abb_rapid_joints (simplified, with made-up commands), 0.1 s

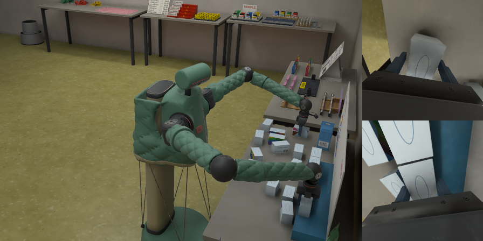R joints 106 45 -115 96 -80 75 -43, 832 -269 91, 0 1 -100, 100 0 0, 54. L joints 110 77 -122 97 -87 76 14, 701 643 36, 0 0 -100, -8 -100 0, 80. Torso joints 600. Base. Camera 826 -1901 1334, -35 82 -46, 92 39 1
T_ROB_R: MoveAbsJ [105.7,45.1,-115.0,95.9,-80.0,74.8,-43.2], v10, fine, tool0;
T_ROB_R: g_MoveTo 54.2;
T_ROB_L: MoveAbsJ [109.8,77.1,-122.0,97.4,-87.4,76.5,13.9], v10, fine, tool0;
T_ROB_L: g_MoveTo 79.5;
Set_torso [600.2];
Set_base [0.0,0.0,0.0];

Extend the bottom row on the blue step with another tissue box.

T_ROB_R: MoveAbsJ [105.6,45.1,-115.1,95.7,-80.1,74.6,-43.3], v20, fine, tool0;
T_ROB_R: g_MoveTo 52.3;
T_ROB_L: MoveAbsJ [108.7,77.2,-121.0,97.4,-87.7,76.4,14.0], v50, fine, tool0;
Set_torso [601.2];
Set_base [-0.1,0.0,0.0];
